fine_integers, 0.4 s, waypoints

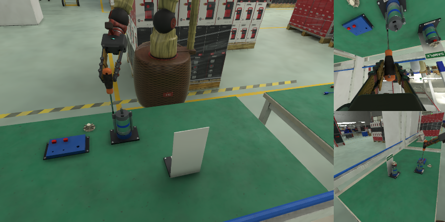R 496 -309 300, 82 -21 -53, 27 96 3, 32. Base. Camera 1233 -266 677, -77 20 -60, 22 98 4
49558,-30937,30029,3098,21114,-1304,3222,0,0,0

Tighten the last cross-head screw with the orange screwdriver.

49581,-29935,33738,902,21385,201,2064,6,0,1
